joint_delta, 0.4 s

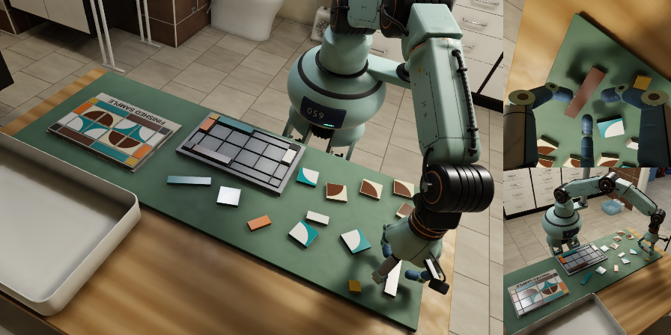R joints -26 52 58 -5 63 117, 572 287 881, 0 0 -100, 1 -100 0, 45, tips 0 -31 133, 26 15 132, -26 15 133. Torso joints 260. Base. Camera 1032 128 1516, -65 -23 -72, -42 90 9

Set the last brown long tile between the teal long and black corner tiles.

R501512507499481500501t500499500i500501500m500500500 B500500500
